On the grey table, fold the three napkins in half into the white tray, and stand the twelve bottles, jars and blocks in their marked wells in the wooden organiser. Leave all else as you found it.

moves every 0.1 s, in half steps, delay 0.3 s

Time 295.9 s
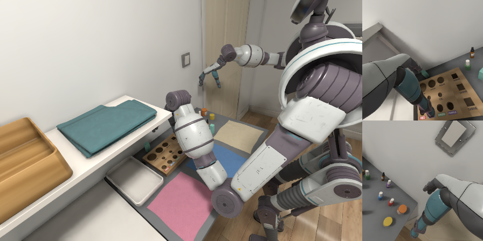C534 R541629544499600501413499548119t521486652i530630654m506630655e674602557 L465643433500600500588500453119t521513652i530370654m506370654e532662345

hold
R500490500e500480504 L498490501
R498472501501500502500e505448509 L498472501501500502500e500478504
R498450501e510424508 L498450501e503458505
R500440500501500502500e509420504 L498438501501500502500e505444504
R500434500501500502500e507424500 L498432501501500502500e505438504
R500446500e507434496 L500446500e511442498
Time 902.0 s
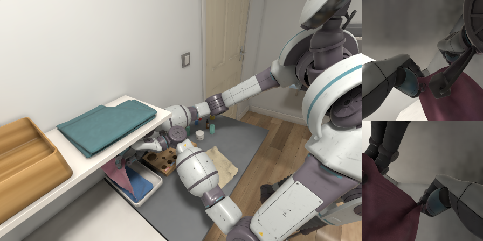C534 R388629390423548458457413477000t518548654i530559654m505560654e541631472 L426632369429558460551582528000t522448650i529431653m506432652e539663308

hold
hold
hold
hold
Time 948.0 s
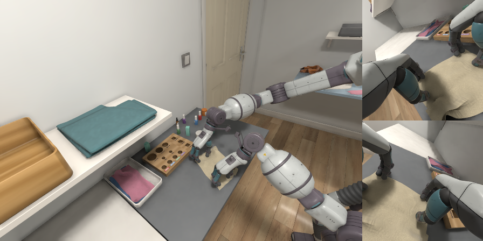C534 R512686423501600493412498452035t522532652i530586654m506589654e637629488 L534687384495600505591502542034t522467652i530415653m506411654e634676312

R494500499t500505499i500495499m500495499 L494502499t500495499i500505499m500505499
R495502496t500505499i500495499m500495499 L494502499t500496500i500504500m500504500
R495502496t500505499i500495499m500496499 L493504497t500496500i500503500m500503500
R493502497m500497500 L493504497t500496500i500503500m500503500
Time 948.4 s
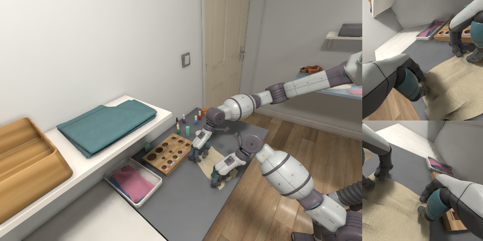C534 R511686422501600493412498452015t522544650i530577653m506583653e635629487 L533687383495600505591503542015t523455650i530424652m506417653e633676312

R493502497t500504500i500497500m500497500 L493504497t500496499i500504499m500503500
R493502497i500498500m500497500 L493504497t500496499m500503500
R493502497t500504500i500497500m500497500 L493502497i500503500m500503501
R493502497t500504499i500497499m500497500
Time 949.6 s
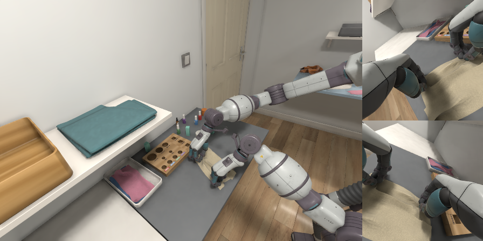C534 R509686421501600493412498452000t522553649i530568652m506572652e633629485 L530687382494600505591503542000t523447650i530432653m506428652e632675311

Rt501504499i500496499 Lt500494498i500505498m500503500
Rt501505499i500495499m500497500
hold
Rt501506498 Li499506498
Rt501507498i499494498m500497500 Lm500503499
R501502502 L503502501
R501496502i500494498 L503496501t501494498
R501486502t501507498i500493498m501497499 L501486502
R500474500 L500472500m500501500
R500466500i499492497m500498499 L500466500
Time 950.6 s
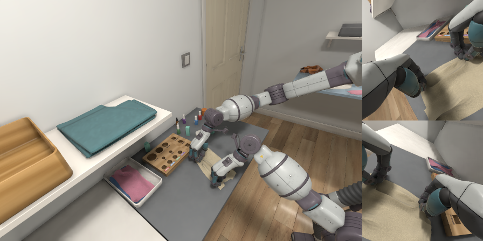C534 R509686421501600493412497452000t522555650i529568653m505569653e633629485 L530687382494600505591503541000t522447650i529432653m506430652e632675311

R500464500t501508497 L500466500t501493498
R498468501m500498499 L500470500t499509503i501495501m500496502
R498482501 L500482500t499506503i501499502m500499503
Lt499502503m500501502
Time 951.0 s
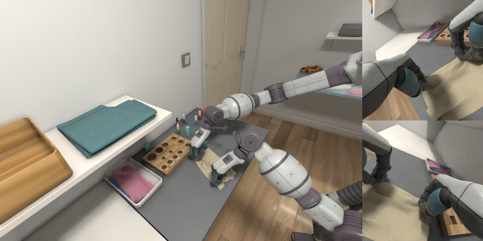C534 R509680421501600493412498452000t522554651i530568654m506567653e633627487 L530681382494600506591503541000t522446650i529432653m506432652e630675313

Lt500498501i500503501m500504501
L500500500t500496500i500506500m500505500
Lt501493498i499506498m500503499
Lt501487495i499510496m500505497
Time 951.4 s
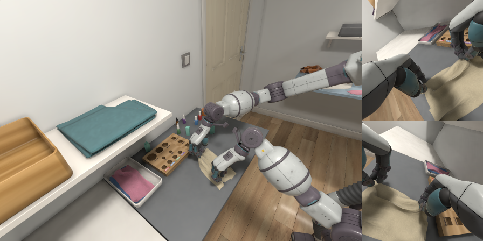C534 R509677421501600493412498452000t521554651i529568654m506567653e633626487 L530678382495600506591503542000t521451654i530431655m506431655e629674314

Lt501488496i499508497m500504498
Lt501494499i500505499m500502500
Lt501498499i500503499m500500501
Lt501499499i500502499
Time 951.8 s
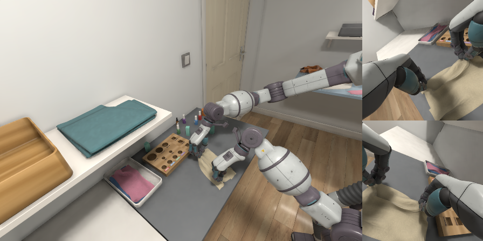C534 R509677421501600493412498452000t521554651i529568654m506567653e633626487 L530678382495600506591503542000t520447653i530434655m506436653e629674314

Lt501499499
Lt501497499i500503499
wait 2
L501502502i500502499
L504504502t500499500i500501500m500499500
L505506504t500505500i500496500m500495500
L507508503t500504500i500498500m500497500
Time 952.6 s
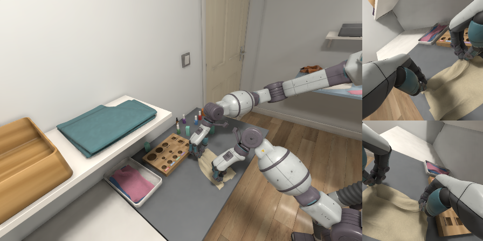C534 R509677421501600493412498452000t521554651i529568654m506567653e633626487 L530678382495600506591503542000t521449653i530434655m506436654e629674314

L507512503t501506500i500495500m500494500
L504512502t501503500i500498500m500498500
L504512502t500505500i500495500m500495500
L503514501t500502500i500498500m500498500
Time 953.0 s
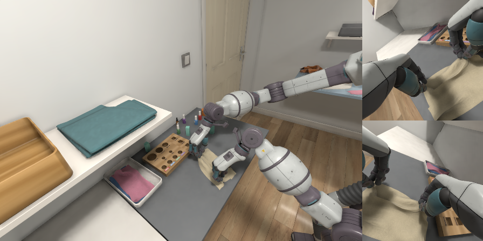C534 R509677421501600493412498452000t521554651i529568654m506567653e633626487 L531679383495600505591503542000t521452653i530432655m506432654e631675314

L503516501t500504500i500495500m500495500
L500514500t500507500i500493500m500493500
L500512500t500510500i500491500m500490500
L500512500t500509500i500491500m500491500
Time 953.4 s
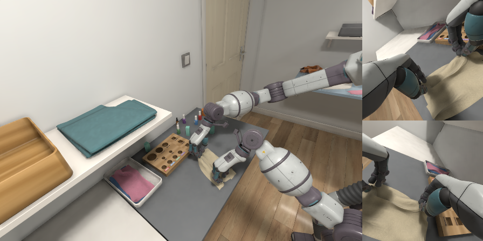C534 R509677421501600493412498452000t521554651i529568654m506567653e633626487 L532682383495600505591503542008t521457653i530427655m506428654e632675314

L500510500
L500506500
hold
Lm500499500
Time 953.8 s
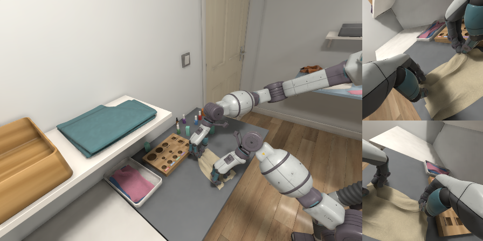C534 R509677421501600493412498452000t521554651i529568654m506567653e633626487 L532685383495600505591503542029t521467653i530417655m506417654e633675313

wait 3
L500502500
hold
L500504500
hold
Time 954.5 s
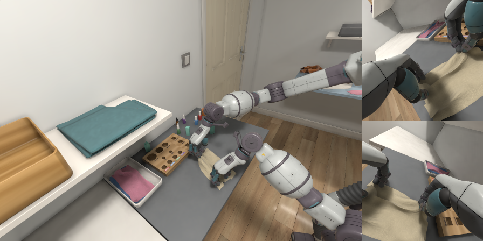C534 R509677421501600493412498452000t521554651i529568654m506567653e633626487 L532685383495600506591503542033t521468653i530415655m506415654e633676313

L500504500
L500504500
L500504500
L500504500
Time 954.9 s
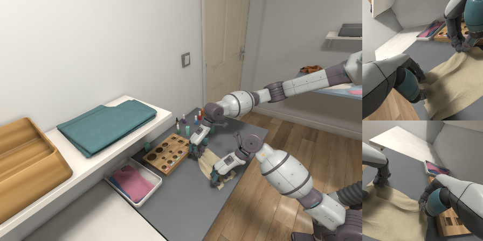C534 R509677421501600493412498452000t521554651i529568654m506567653e633626487 L532686383495600506591503542033t521468653i530415655m506415654e633676313

Lt501501501
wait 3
Lt501499500i500502500m500501500
L498504501t501498500
L497504499t501491498i500505499m500502499
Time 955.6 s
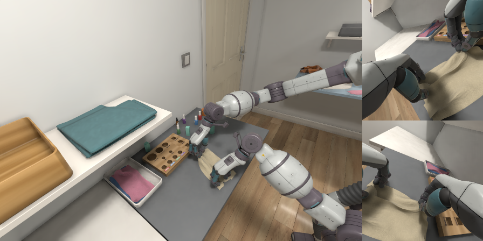C534 R509677421501600493412498452000t521554651i529568654m506567653e633626487 L532686383495600506591502542032t521468653i530416655m506415654e633676313

L494504499t502485497i499509498m500504499
L493502497t502483496i499509498m500505499
L493500497i500507498m500504499
L496502498t500493498i500505499m500504499
L497502499
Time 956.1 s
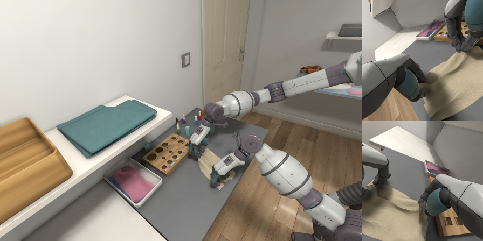C534 R509677421501600493412498452000t521554651i529568654m506567653e633626487 L531687383495600506591502542013t523455651i529425653m506419653e633676313

L497502499t500497500m500503500
L497502499t500497499i500503499m500503500
L497504499t500496499m500503500
R500500500 Li500504499
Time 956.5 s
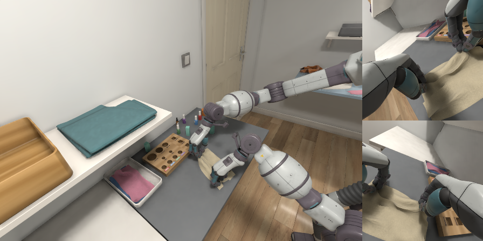C534 R509677421501600493412498452000t521554651i529568654m506567653e633626487 L531687383495600505591503542003t523449649i529429652m506423652e633675313

Lm500502500
hold
Lt500496499m500502500
L503502501
Li500504499
Lm500502500
Lt500496499
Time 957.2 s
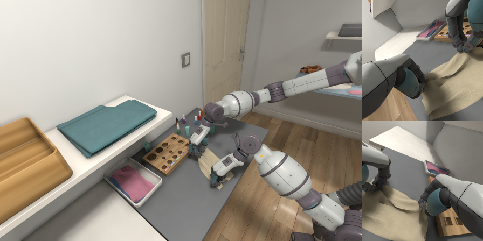C534 R509677421501600493412498452000t521554651i529568654m506567653e633626487 L530687383494600505591503542000t523447649i529430652m506426653e633675313

Li500505499m500502500
Lt500495499
L500500500m500503500
Li500506498
Lt500494498m500503499
L500500500
L500496500m500502499
L500490500
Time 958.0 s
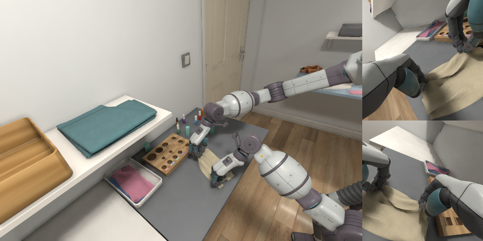C534 R509677421501600493412498452000t521554651i529568654m506567653e633626487 L530687383494600505591503542000t523447650i530430653m506428653e633675313

L500484500i499506498
L500476500t501494498
L500470500m500501500
L500466500i500505499
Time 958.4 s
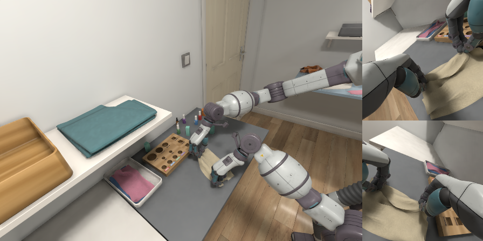C534 R509677421501600493412498452000t521554651i529568654m506567653e633626487 L530685383495600506591503542000t522446650i530432652m506430652e632675313

L501470502
L501482502t502494498m500501500
Li500506498
L500498500m500501500
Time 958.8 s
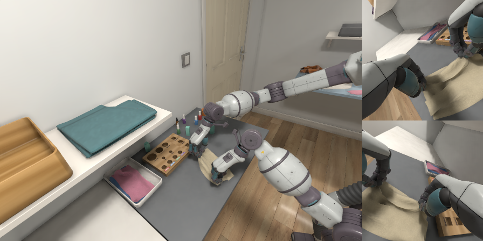C534 R509677421501600493412498452000t521554651i529568654m506567653e633626487 L530679383494600506591503542000t521446650i529432653m506430652e630675315

hold
Lm500501500
hold
hold
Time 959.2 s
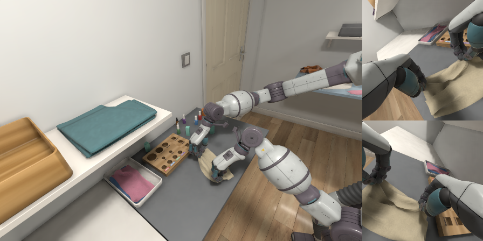C534 R509677421501600493412498452000t521554651i529568654m506567653e633626487 L531677383495600506591503542000t521446650i530433653m506431653e630674316

R497488499499500503500 L500490500499500503500
R493476497497500507500 L500478500497500507500t502493498
R491464494494500509500 L500464500496498509500e485496495
R490460492495500510500 L499458498495498510500i500506498m500501500
R486454490493500511500 L496454498493500511500
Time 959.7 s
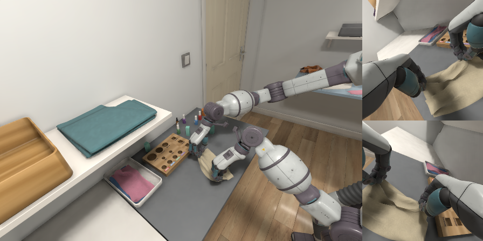C534 R508674420499600492412495452000t521554651i529568654m506567653e633626487 L530675383492600505591505542000t521446650i530433653m506431653e629674316

R483450487492500514500 L497454495492500514500i500507498
R483450487492500514500 L494452494492498514500m500502500
R483454484492500514500 L494454494494498513500m500502499
R482456483492500514500 L493456493494498513500t502492497i499507497
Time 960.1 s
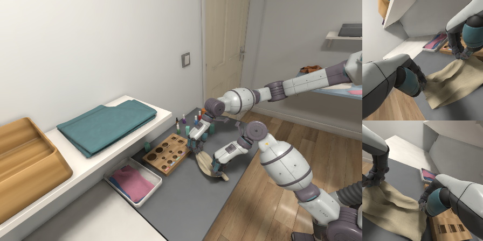C534 R505665418491599487413485453000t521554651i529568654m506567653e633626488 L530665382483599500590515542000t521445650i530432653m506432653e626673315

R480458482492500514500 L492460491492498514500e477492489
R477458479491500515500 L490460492492498514500
R476460477492502517500 L488460488491498515500
R475462475492502517500 L488462484490498514500
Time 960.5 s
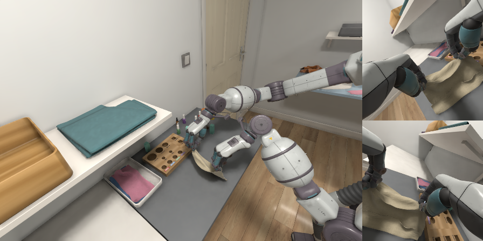C534 R501655415481596482415474454000t521554651i529568654m506567653e633626488 L528656380474596495587526542000t521446650i530433653m505432653e622672314

R473460472492500517500 L484460482491498512500
R473460467493500519500 L480460479492498514500
R473462467493502519500 L479464478491498515500e474490476
R473466467493502516500 L480468475491498515500e473490475
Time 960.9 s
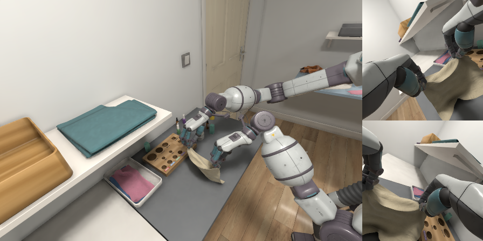C534 R495646409469592476419461456000t521554651i529568654m506567653e632628485 L525647377464593488583537541000t521446650i530433653m505432653e617670312

R470470467493500516500e483508480 L478468476492498514500e475490475
R469474465492500517500e484510477 L477472474492498514500
R469476465493500519500e487514471 L475476475492498514500
R469484465492502517500e486518466 L476482473491498512500
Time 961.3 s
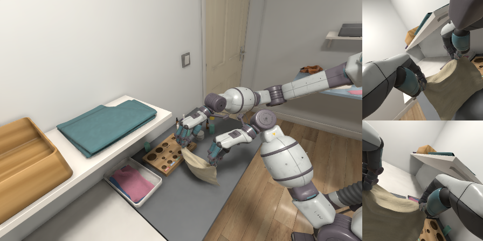C534 R488639402458586472424450459000t521554651i529568654m506567653e628630480 L520639372455587482578549540000t521446650i530433653m505432653e611668307

R469486465492502517500e486518466 L475484471491498512500
R469490465493502516500 L473490472491498512500
R467490466495502515500 L473492472493498511500
R466490464494500513500 L472492470495498510500
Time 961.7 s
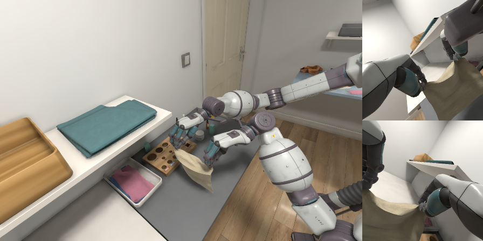C534 R481634394448579467431439462000t521554651i529568654m506567653e625633474 L514635366447581476572558538000t521446650i530433653m505432653e608666301

R467492462494500513500 L470492467495498510500
R466492464494502513500 L467492466495498510500
R467494462494502513500 L467494466495498510500e487488463
R465494463494502513500 L468494463495498510500
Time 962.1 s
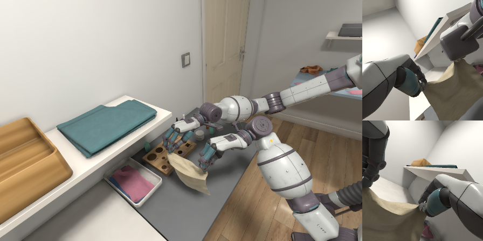C534 R474632387441572464437431465000t521554651i529568654m506567653e621635467 L508633359441576471567565536000t521446650i530433653m505432653e606665295

R464496461494502513500 L465494463494500509500
R463496459494502513500 L464496461494500509500
R463496459494500513500 L463496459495498510500
R463498459494500513500 L463496459495498510500e491486463
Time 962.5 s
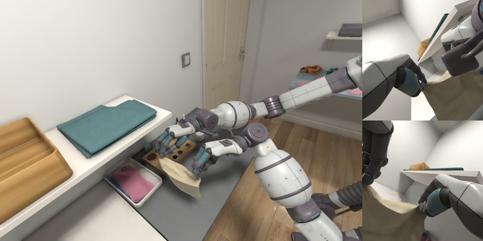C534 R466630378434565462443424469000t521554651i529568654m506567653e616637458 L501631351437570467562571534000t521446650i530433653m505432653e604662287

R463496459494502513500 L460498459495498510500e489484462
R463498459494502513500 L459498457495498510500e491486463
R462500458494502513500 L460500454494498509500e492486465
R462498462494502513500 L462498458494500509500
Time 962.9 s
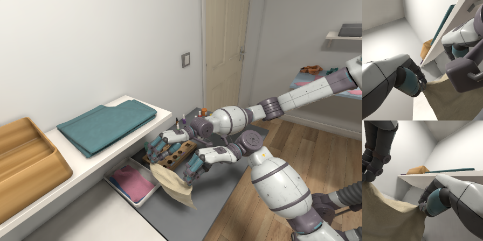C534 R458629370428556459450417473000t521554651i529568654m506567653e610634451 L493630343432564463556577531000t521446650i530433653m505432653e602660280

R468502463495500510500 L465500463495500508500
R476502473496500509500 L472500470497500507500
R484500482 L480500479499498506500
R492502491499502503500 L489500490
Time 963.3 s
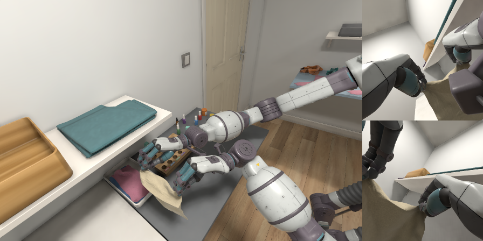C534 R450629361423548457458412477000t521554651i529568654m506567653e602629444 L484629333429558460551581528000t521446650i530433653m505432653e601657273

L496500498498500501500
R500500500
hold
hold
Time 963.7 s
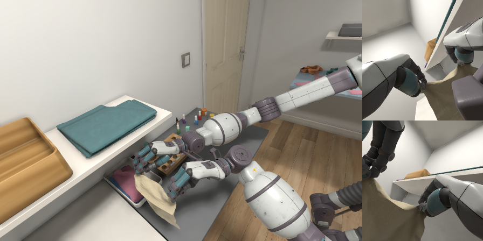C534 R448629358422545457460411478000t521554651i529568654m506567653e600628441 L481629330428556459548583528000t521446650i530433653m505432653e601656272

hold
hold
hold
hold
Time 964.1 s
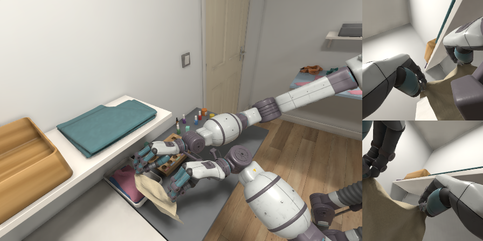C534 R448628358422545457460411478000t521554651i529568654m506567653e600628441 L482629330428556459548583527000t521446650i530433653m505432653e601656271

hold
hold
hold
B501500500
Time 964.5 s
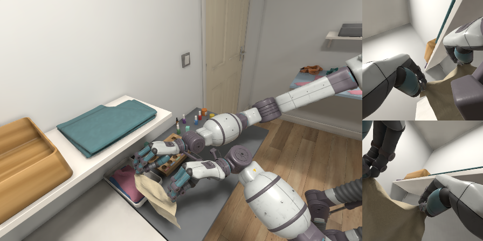C534 R448628358422545457460411478000t521554651i529568654m506567653e600628441 L482629330428556459548583527000t521446650i530433653m505432653e601656271

B508500500
L500500500 B520500500
B533500500
B544500500
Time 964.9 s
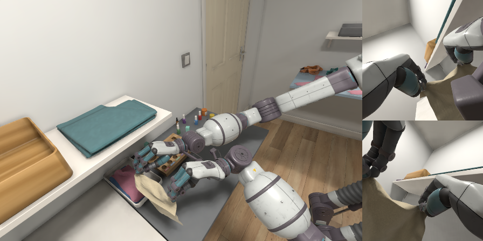C534 R448628359422545458460411478000t521554651i529568654m506567653e599628441 L481629331428556459548583527000t521446650i530433653m505432653e600656272

B554500501
B561500501
B564500501
B565500500
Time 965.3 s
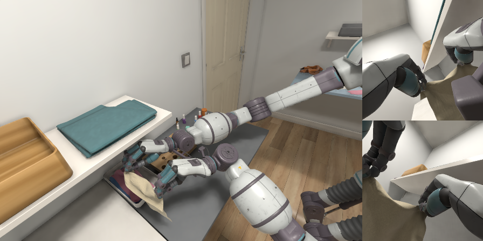C534 R431628363422545458460411478000t521554651i529568654m506567653e583628446 L464629335428556459548583527000t521446650i530433653m505432653e583656276

B565500500
B562500501
B555500501
B547500500
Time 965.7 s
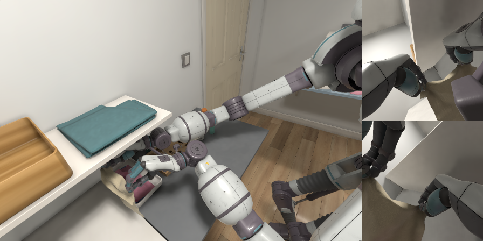C534 R404629371422545457460411478000t521554651i529568654m506567653e556628454 L438629343428556459548583528000t521446650i530433653m505432653e557656284

B536500500
B524500500
B512500500
hold
